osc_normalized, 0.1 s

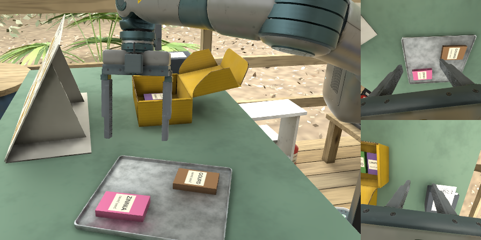R 695 -204 141, 0 0 -100, 31 -95 0, 60. L 613 417 103, -2 29 -96, -100 -6 1, 106. Base. Camera 440 1044 434, 12 -90 -42, -99 -14 1

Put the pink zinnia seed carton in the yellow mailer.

[0.000, 0.000, 0.000, 0.000, 0.000, 0.000, 0.06, -0.013, 0.155, -0.025, -0.019, -0.001, -0.024, -0.65, 0.000, 0.000, 0.000]
